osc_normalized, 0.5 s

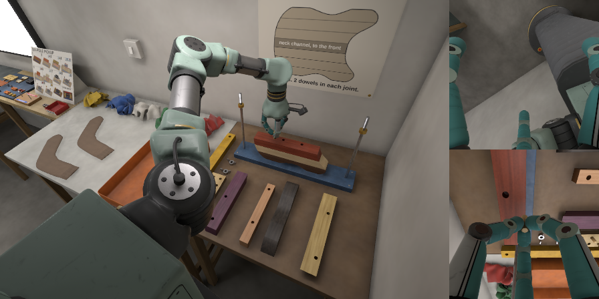R 152 -725 178, 0 1 -100, 36 93 0, 4, tips 0 -9 146, 9 5 146, -9 5 146. L 340 176 532, 0 0 -100, 0 -100 0, 142, tips 0 82 147, 71 -41 147, -71 -41 147. Base. Camera -165 -105 787, 49 -52 -70, -80 -59 -11

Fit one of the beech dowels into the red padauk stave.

[-0.078, -0.129, -0.076, 0.000, 0.000, 0.000, 1.00, 0.000, 0.000, 0.000, 0.000, 0.000, 0.000, 0.000, 0.000, 0.000, 0.001, 0.000, -0.001, 0.000, 0.000, 0.000, -1.00, 0.000, 0.000, 0.000, 0.000, 0.000, 0.000, 0.000, 0.000, 0.000, 0.000, 0.000, 0.000]
